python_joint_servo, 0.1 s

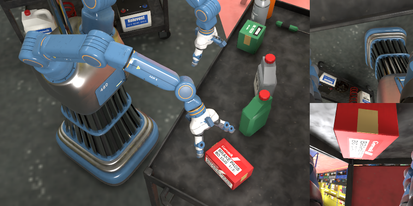R joints -20 63 -11 60 -52 32 -29, 743 -56 958, 65 -13 -74, 19 98 -1, 115, tips 0 -72 116, 15 70 117, -15 70 117. L joints -2 31 -9 94 -19 55 95, 501 257 968, 0 0 -100, 0 -100 0, 115, tips 0 72 116, 15 -71 117, -15 -71 117. Torso joints 150. Camera 1012 -610 2155, -37 39 -84, 79 60 -7
right.servo_j([-0.348, 1.102, -0.184, 1.049, -0.913, 0.562, -0.514])
right.gripper.move(0.115)
right.move_thumb(0.000, -0.072, 0.116)
right.move_index(0.015, 0.070, 0.117)
right.move_middle(-0.015, 0.070, 0.117)
left.servo_j([-0.026, 0.534, -0.158, 1.645, -0.330, 0.955, 1.652])
left.gripper.move(0.115)
left.move_thumb(0.000, 0.072, 0.116)
left.move_index(0.015, -0.071, 0.117)
left.move_middle(-0.015, -0.071, 0.117)
torso.move(0.150)

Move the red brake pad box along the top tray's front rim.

right.servo_j([-0.358, 1.133, -0.210, 1.009, -0.927, 0.547, -0.480])
